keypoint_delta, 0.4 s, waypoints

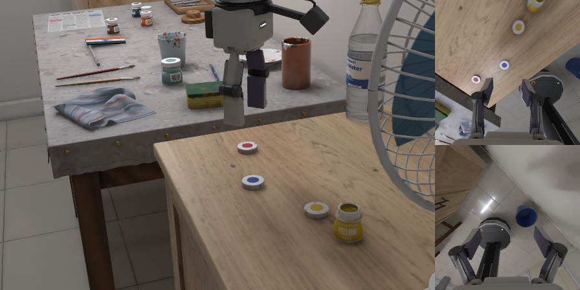R -221 178 50, 0 100 0, -47 0 -88, 96. L 23 296 755, 0 100 -1, -48 -1 -88, 56. Camera 418, -2 42 91, 100 5 0

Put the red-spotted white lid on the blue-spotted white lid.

R500500500500500500500500500 L505565627500501504500499504
